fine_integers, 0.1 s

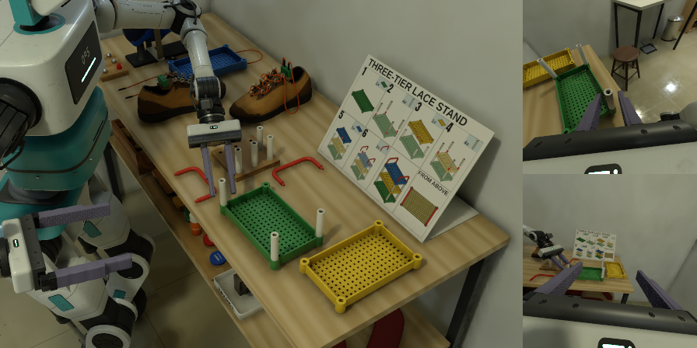R 283 -387 286, 86 48 -16, 49 -87 1, 128. L 424 -38 82, 20 -75 -63, -97 -25 0, 38. Camera 577 -1042 979, -5 77 -64, 100 5 -1
28272,-38669,28570,-21041,-5639,-17887,12800,42369,-3775,8199,19270,-14986,9241,3838

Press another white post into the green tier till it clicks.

28274,-38665,28531,-21048,-5626,-17892,12800,42365,-3780,8276,19266,-14998,9247,3838
